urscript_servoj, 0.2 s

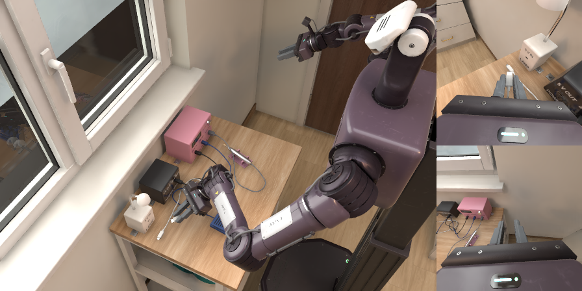R joints 68 121 -90 129 -12 -1 -94, 440 -437 338, 81 13 -57, 16 -99 0, 22. L joints 39 29 -76 81 -17 -90 -49, 543 216 78, 47 61 -64, 79 -61 0, 16. Torso joints 820. Base. Camera 107 792 1309, 28 -57 -77, -90 -43 -1
servoj([1.1786, 2.1041, -1.5781, 2.2496, -0.2115, -0.0172, -1.6372]) # right
rq_move(205) # right
servoj([0.6837, 0.5090, -1.3232, 1.4135, -0.2889, -1.5628, -0.8591]) # left
rq_move(218) # left
set_torso([0.820])
set_base([0.000, 0.000, 0.0000])

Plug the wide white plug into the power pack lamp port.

servoj([1.1791, 2.1051, -1.5755, 2.2503, -0.2142, -0.0167, -1.6356]) # right
servoj([0.7522, 0.5459, -1.4391, 1.4688, -0.2817, -1.4683, -0.8962]) # left
rq_move(255) # left
